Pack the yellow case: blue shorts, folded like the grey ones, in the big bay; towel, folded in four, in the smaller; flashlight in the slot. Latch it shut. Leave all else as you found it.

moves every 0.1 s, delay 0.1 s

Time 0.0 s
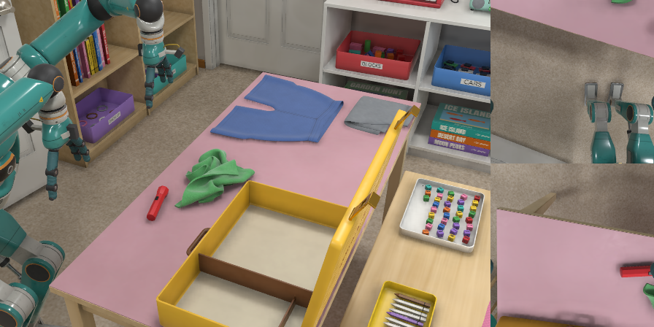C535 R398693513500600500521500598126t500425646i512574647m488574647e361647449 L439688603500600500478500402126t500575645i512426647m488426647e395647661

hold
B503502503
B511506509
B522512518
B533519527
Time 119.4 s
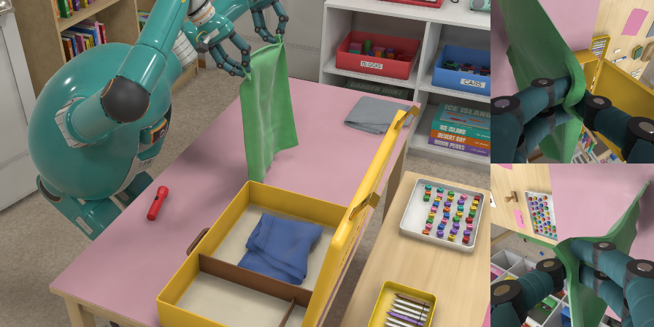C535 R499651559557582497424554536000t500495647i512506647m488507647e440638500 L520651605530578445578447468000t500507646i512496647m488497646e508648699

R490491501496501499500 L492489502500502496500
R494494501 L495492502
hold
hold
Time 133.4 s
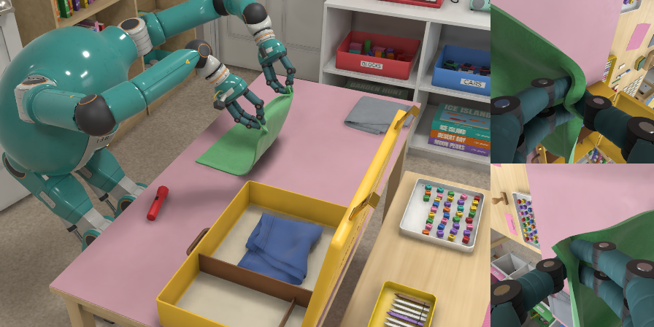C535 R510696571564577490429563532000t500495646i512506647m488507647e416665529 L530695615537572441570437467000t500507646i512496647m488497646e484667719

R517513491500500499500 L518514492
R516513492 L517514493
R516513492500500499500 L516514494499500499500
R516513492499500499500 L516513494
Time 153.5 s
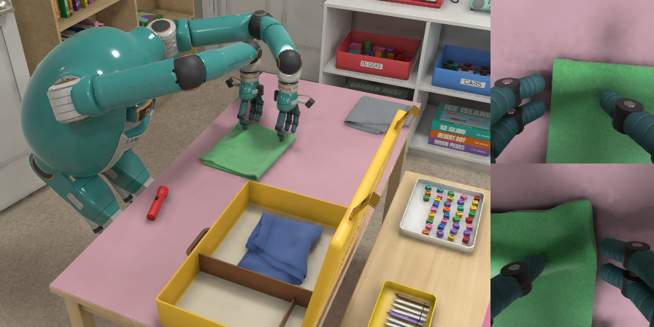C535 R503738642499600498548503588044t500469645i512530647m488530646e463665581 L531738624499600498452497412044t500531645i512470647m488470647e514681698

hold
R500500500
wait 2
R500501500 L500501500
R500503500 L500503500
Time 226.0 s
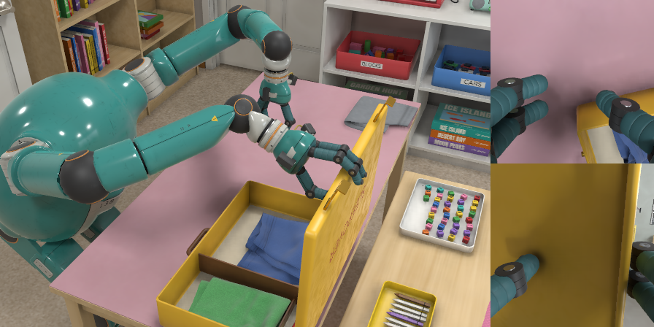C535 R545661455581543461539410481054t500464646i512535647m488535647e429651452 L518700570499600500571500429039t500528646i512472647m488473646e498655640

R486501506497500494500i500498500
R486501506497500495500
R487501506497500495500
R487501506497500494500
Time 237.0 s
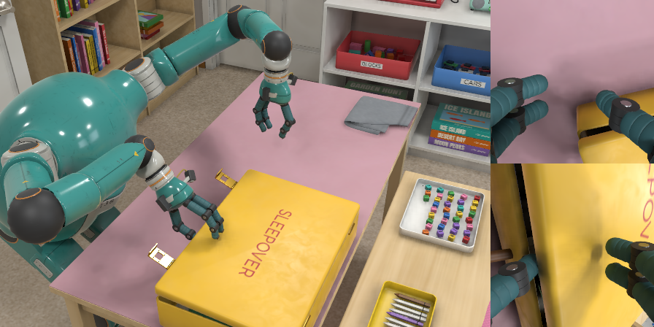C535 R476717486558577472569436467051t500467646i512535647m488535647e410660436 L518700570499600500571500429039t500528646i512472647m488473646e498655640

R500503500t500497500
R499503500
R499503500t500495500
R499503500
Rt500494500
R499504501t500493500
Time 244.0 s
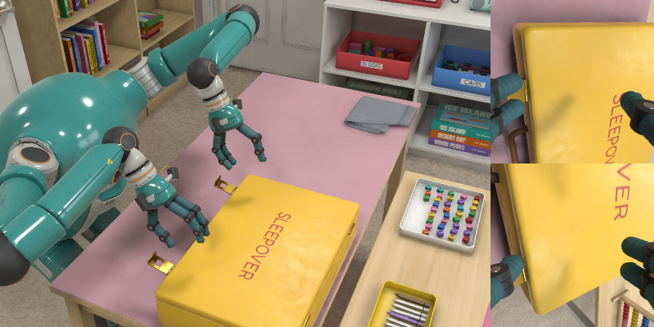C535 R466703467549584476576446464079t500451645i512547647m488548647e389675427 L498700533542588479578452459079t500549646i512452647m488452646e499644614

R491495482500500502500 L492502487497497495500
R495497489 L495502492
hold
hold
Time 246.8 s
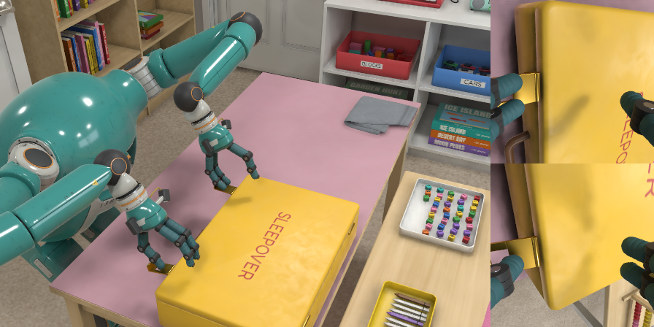C535 R462713463548585477577447463079t500451645i512547647m488548647e379675426 L494711530548585477576447463079t500549646i512452647m488452646e501648609

R499506500 L499506501e500500500
R500505500 L500506501
R500505500 L500506500
R501506500 L501506499
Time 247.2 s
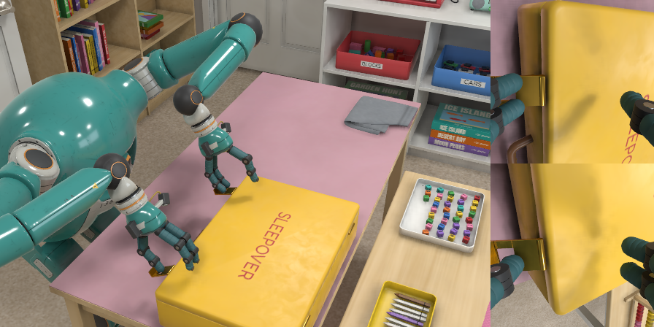C535 R462716463548585477577447463079t500451645i512547647m488548647e379675426 L494713531548585477576447463079t500549646i512452647m488452646e501648608

R501506500 L501506499
R501505499 L501505499
R502505499 L501505500
R502504499 L502504499
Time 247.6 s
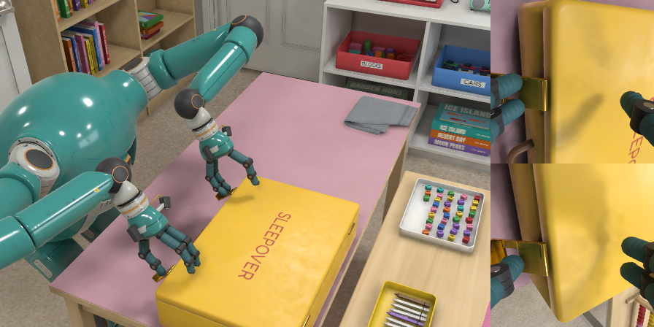C535 R462718462548585477577447463079t500451645i512547647m488548647e379676426 L495716530548585477576447463079t500549646i512452647m488452646e501650608

R502504499 L503504499
R502503499 L503503499
R502503499 L502503499
hold
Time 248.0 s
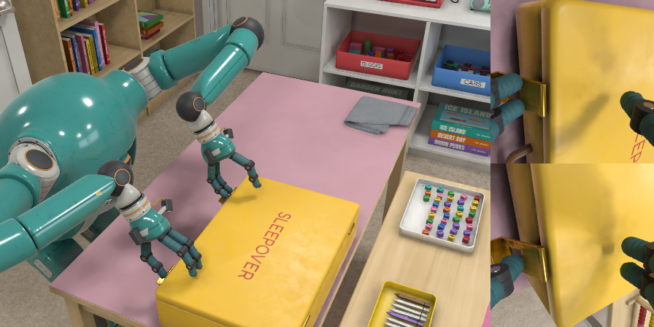C535 R463719462548585477577447463080t500451645i512547647m488548647e379677426 L496717530548585477576447463079t500549646i512452647m488452646e502651608

hold
hold
R501500500
hold
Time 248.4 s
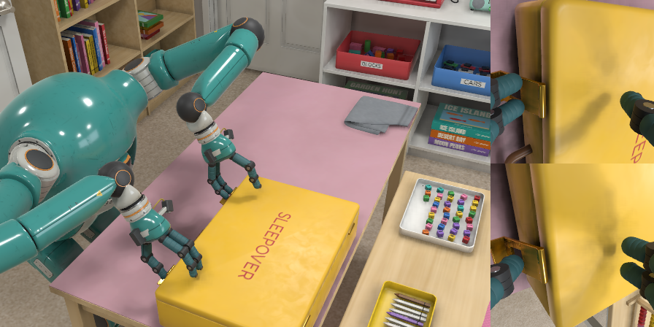C535 R463720462548585477577447463080t500451645i512547647m488548647e380677426 L496717530548585477576447463079t500549646i512452647m488452646e502651607

R502500499
hold
R502500499
hold
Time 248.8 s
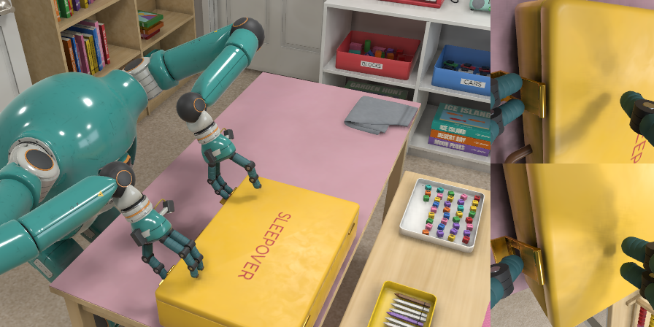C535 R464720462548585477577447463080t500451645i512547647m488548647e380678426 L496717530548585477576447463079t500549646i512452647m488452646e502651607

R502500499
hold
R501500499
R501500499
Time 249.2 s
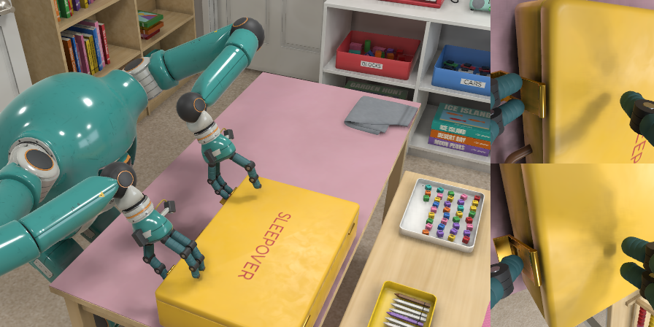C535 R465720461548585477577447463080t500451645i512547647m488548647e380678426 L496717530548585477576447463079t500549646i512452647m488452646e502651607

R502500499
R502500500
R502500500
hold
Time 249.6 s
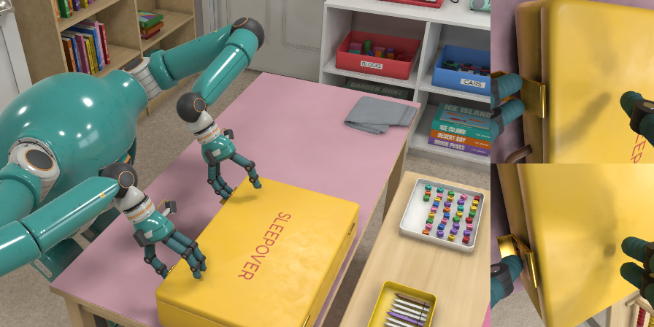C535 R465720461548585477577447463080t500451645i512547647m488548647e381678426 L496717530548585477576447463079t500549646i512452647m488452646e502651607

R502500499
hold
R502500499t500501501
R501500499500500499500
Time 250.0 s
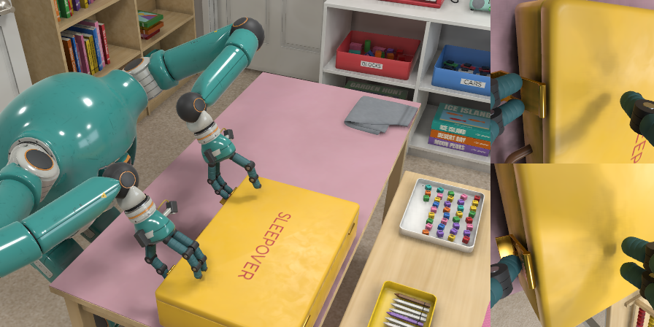C535 R466720461547585477577447463081t500450645i512547647m488548647e381679426 L496717530548585477576447463079t500549646i512452647m488452646e502651607

hold
Rt500503500
hold
Rt500504500
L501500500
L502500499
Rt500504500 L502500499
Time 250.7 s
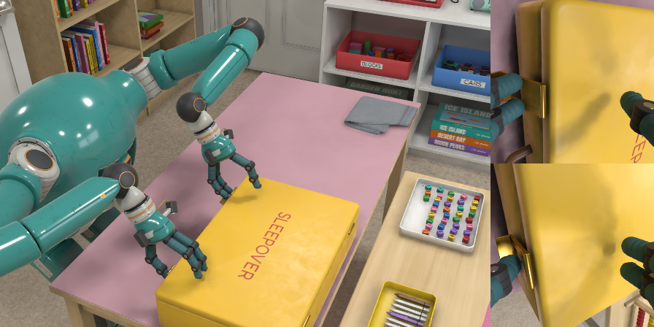C535 R466720461548585478577447463081t500450646i512547647m488548647e381678426 L496717530548585477576447463079t500549646i512452647m488452646e502651607

R502501499 L502500499
Rt500505500 L502500499
R502500499 L502501499
L502501499
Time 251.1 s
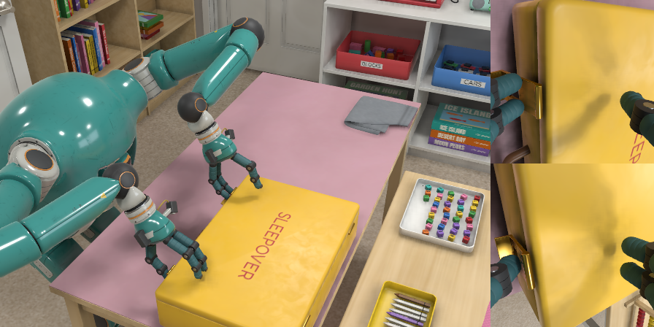C535 R466720461548585478577447463081t500450645i512547647m488548647e381679426 L496717529548585477576447463080t500549646i512452647m488452646e502651607

L502500499
Rt500505500 L502500499
R502500499 L502500499
Rt500506500 L502501499
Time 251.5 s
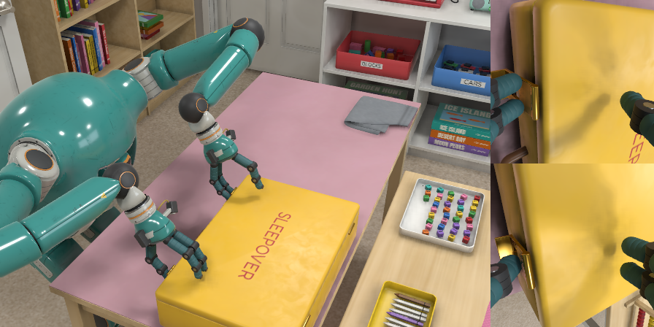C535 R466720461548585478577447463081t500450645i512547647m488548647e381679426 L497717529548585477576447463080t500549646i512452647m488452646e502652607

L502501499
R502500499 L502500499
L502500499
L502500499
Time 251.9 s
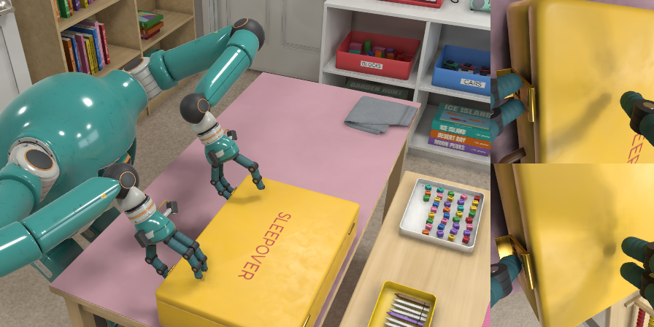C535 R466720461548585478577447463081t500450645i512547647m488548647e381679426 L498718529548585477576447463080t500549646i512452647m488452646e502652607

R503500499t500507501 L502501499
hold
R502500499 L501500500
Rt500506500 L501500500
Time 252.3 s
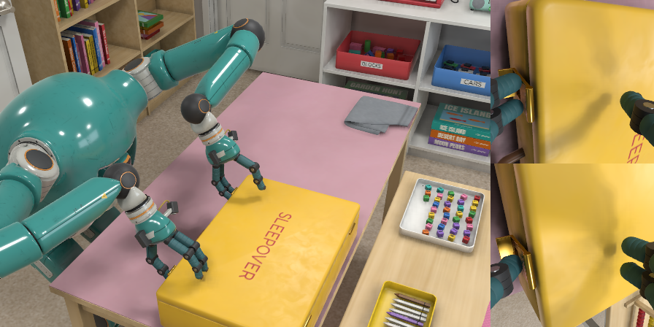C535 R466720461548585478577447463080t500451646i512547647m488548647e382679426 L498718528548585477576447463080t500549646i512452647m488452646e502652607

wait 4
Li500501500
hold
Lm500501501
hold
Rt500505500
R498498501 L497499501
R493497504 L492498503m500501500
R489495505t500503499 L488496505e497492501
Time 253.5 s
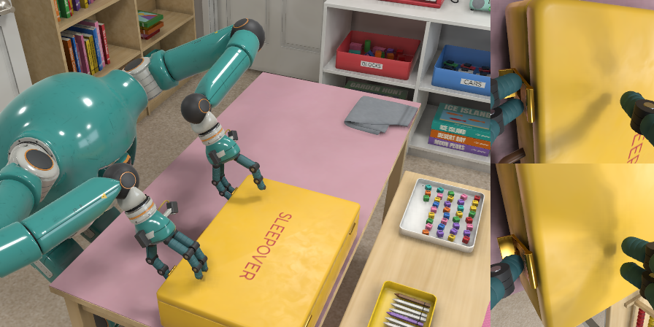C535 R465719461548585477576447463077t500453646i512547647m488548647e380678426 L498717529548585477577447463080t500549646i512452647m488452647e502652607

R487494506t500499500 L487494507
R487493505t500496500 L489492508
R488492504t500496500 L491491508
R488491502t500497500 L492491509
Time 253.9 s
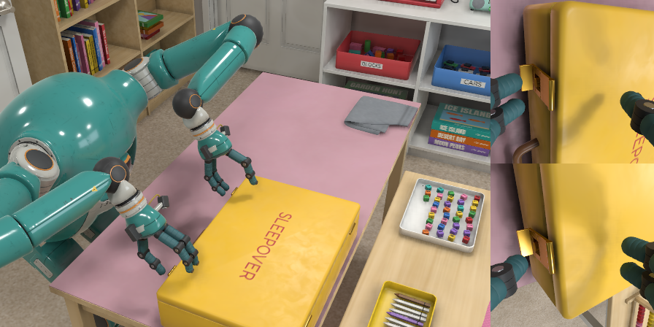C535 R461717463548585477576447463077t500454646i512547647m488548647e377675426 L493715531548585477576447463079t500549646i512452647m488452647e501649608

R488489502 L492490510
R489487503e496507499 L492488511
R490487504e508526495 L492487512
R489488502500500501500e514533495 L493486513
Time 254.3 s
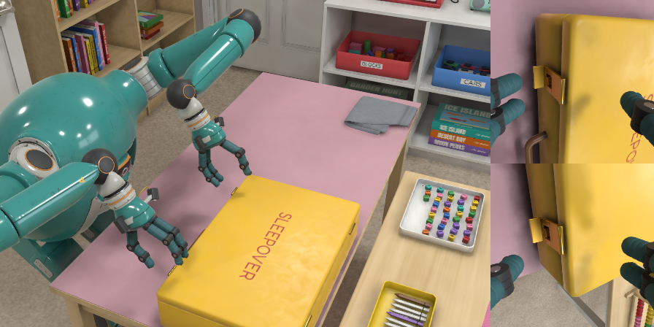C535 R456712464549584477576446464079t500451646i512547647m488548647e373673427 L489711536548585477576447463079t500549646i512452647m488452647e500646612

R489485501e514528496 L494485514
R490484501e506508500 L495485516
R491483501e493485502 L495484516e500501517
R491482501e489479503 L497484517e500503518
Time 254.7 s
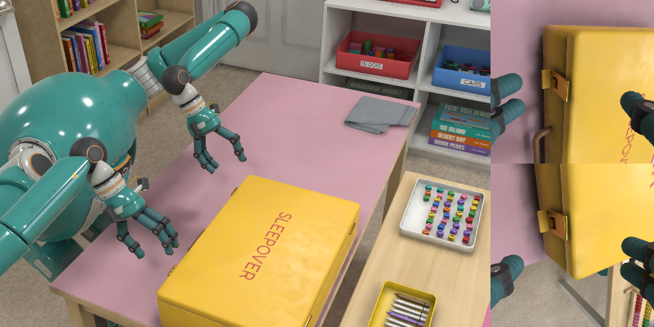C535 R451705465548585478576447464080t500451646i512547647m488548647e376681425 L487703543548585477576447463079t500549646i512452647m488452647e498643620

R493482501e489480503 L498483517e498500520
R494483500e488479504 L499482517500500500500e494497522
R495483499500501500500e491483504 L500483517e496500521
R496482499 L501484517e499505519
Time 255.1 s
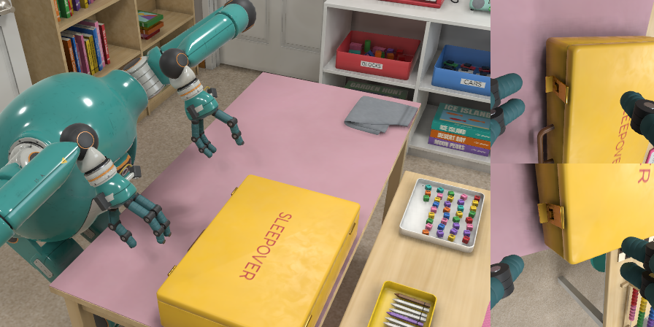C535 R448699465548585477576447464080t500451646i512547647m488548647e372674427 L486697549548585477576447463079t500549646i512452647m488452647e496643626

R497483499 L502484516e498504518
R498485498 L503485515
R499486499 L503485513
R499490499 L502491509
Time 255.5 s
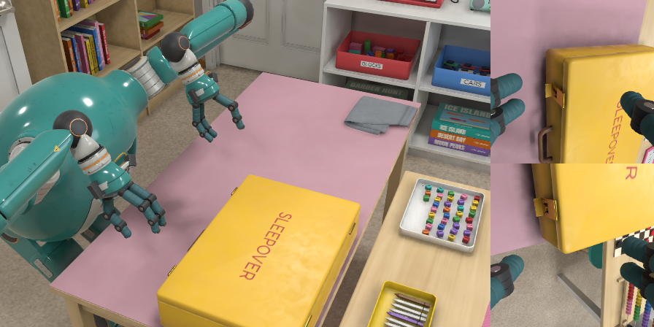C535 R446691465548585477576447463080t500451646i512547647m488548647e372671427 L486690556548585477576447463079t500549646i512452647m488452647e495644635

L501497504
hold
hold
hold
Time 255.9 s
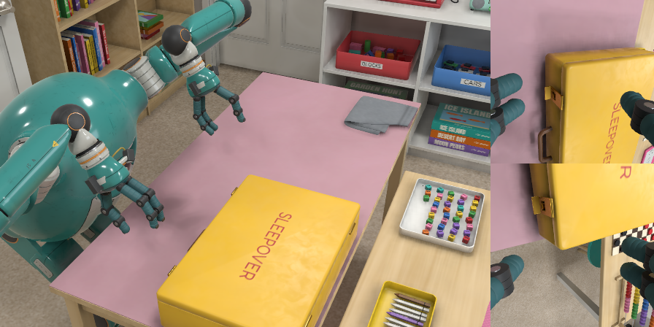C535 R446689464548585477576447463080t500451646i512547647m488548647e373671427 L487688559548585477576447463079t500549646i512452647m488452647e494645638

hold
hold
hold
hold
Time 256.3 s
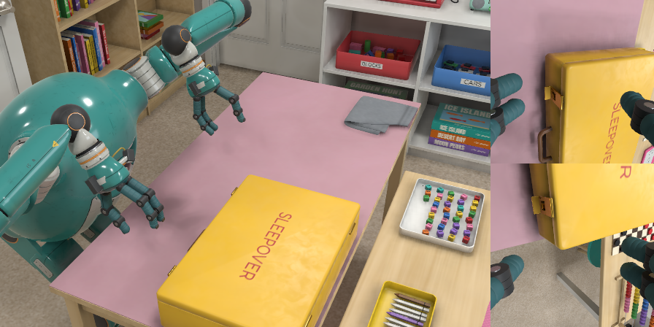C535 R446689464548585477576447463080t500451646i512547647m488548647e373671427 L487688559548585477576447463079t500549646i512452647m488452647e494644638

hold
hold
hold
hold
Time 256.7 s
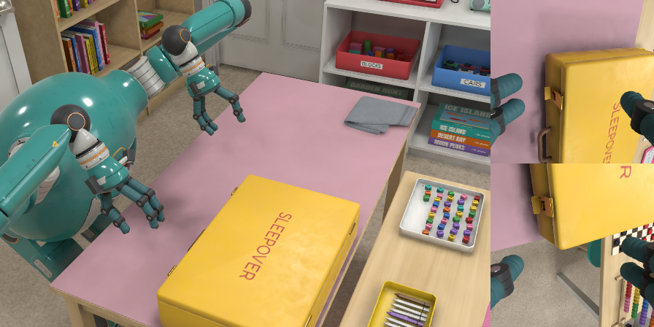C535 R446689464548585477576447463080t500451646i512547647m488548647e373671427 L487688559548585477576447463079t500549646i512452647m488452647e494644638

done
